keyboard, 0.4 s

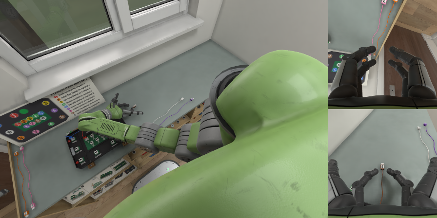R -201 677 408, 55 50 67, 78 0 -63, 126, tips 18 -101 130, 18 103 128, -18 18 147, -18 -18 147. L -631 584 -46, -39 87 31, -61 1 -79, 30, tips 18 23 147, 18 -23 146, -18 -23 147, -18 23 147. Base. Camera 730, 0 87 49, 100 0 0

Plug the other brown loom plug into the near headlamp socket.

R> d6 f8 w8
